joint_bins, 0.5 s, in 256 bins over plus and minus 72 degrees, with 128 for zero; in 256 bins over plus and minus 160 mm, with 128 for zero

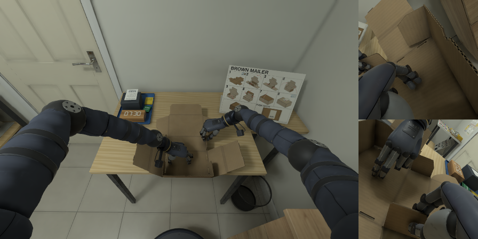R joints 57 26 -73 44 119 -64 -90, 585 -144 61, -5 18 -98, 4 98 18, 2, tips 15 37 125, 24 56 125, 6 53 126, -10 40 66, -21 39 59. L joints 80 14 -134 77 -33 13 108, 475 -3 16, 0 -1 -100, -8 100 -1, 72, tips 16 -1 124, 24 -91 125, 7 -87 124, -10 -41 65, -21 -39 58. Torso joints 787. Base. Head 0 48. Camera 123 0 718, 67 0 -74, 0 -100 0

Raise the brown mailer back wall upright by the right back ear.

126 141 123 154 129 143 134 0 131 154 114 126 118 123 127 116 121 128 128 125 128 128 127 128 128 128 128 128 128 128 153 128 128 128 128 128 128 128 128 128 128 128 128 128 128 128 128 128 128 128 128 128
